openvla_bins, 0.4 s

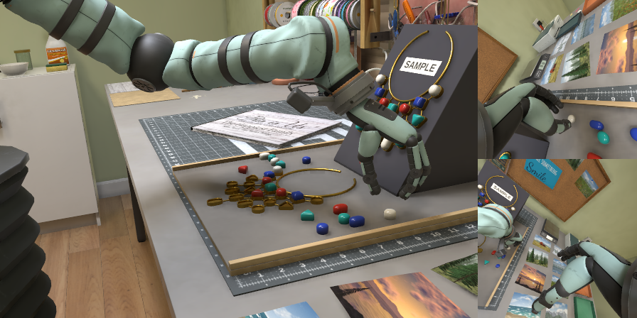R 20 -175 417, 7 95 30, 99 -4 -11, 81, tips 13 -10 103, 18 89 104, 3 90 105. L 192 37 612, 7 95 31, -91 -6 41, 23, tips 13 -22 105, 18 -57 105, 4 -57 105. Camera 286, -7 -95 -30

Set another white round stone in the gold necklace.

128 128 128 128 128 128 255 128 128 128 128 128 128 128 128 128 129 142 132 128 128 128 71 128 128 128 128 128 128 128 128 128
